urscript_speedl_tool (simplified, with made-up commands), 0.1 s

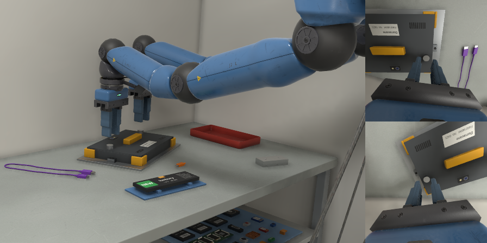R -109 370 1670, 0 100 -1, -51 0 -86, 27. L -182 371 1469, 0 100 0, -50 0 -86, 27. Base. Camera 1317, 1 22 98, 100 -6 0

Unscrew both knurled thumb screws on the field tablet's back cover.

right: speedl(in_tool([0.000, 0.000, 0.000, 0.00, 0.00, 0.00]), a=5)
right: rq_move(183)
left: speedl(in_tool([-0.002, 0.002, 0.004, 0.00, 0.00, 0.00]), a=5)
left: rq_move(181)
set_base([0.000, 0.000, 0.00])
